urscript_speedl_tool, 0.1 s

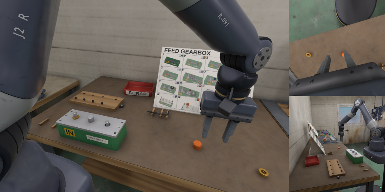R 203 284 303, 0 100 1, -96 -1 27, 43. Base. Camera 394, 1 48 88, 100 -2 0

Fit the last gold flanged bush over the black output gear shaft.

speedl(in_tool([-0.001, -0.224, 0.054, 0.00, 0.00, 0.00]), a=5)
rq_move(154)
set_base([0.000, 0.000, 0.00])
